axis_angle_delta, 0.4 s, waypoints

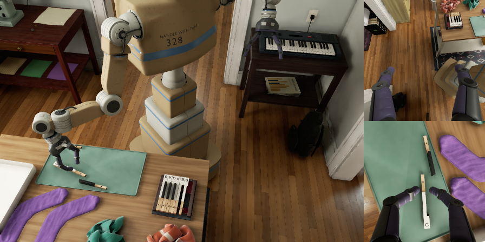R 126 -622 75, 35 12 -93, 40 -92 4, 20, tips 0 -18 146, 0 18 147. L 340 234 400, 42 -40 -82, -74 -67 -5, 126, tips 0 75 146, 0 -74 147. Base. Camera 946 -661 1149, -52 40 -76, 60 80 0

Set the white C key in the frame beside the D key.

right position: -2.9 -1.4 -1.5; rotation: 0.46 -0.12 0.88 6.1; gripper: 2.0; index: 0.0 0.0 0.0
left position: 0.0 0.0 0.0; rotation: -0.43 0.74 0.52 0.1
base: 0.0 0.0 0.0
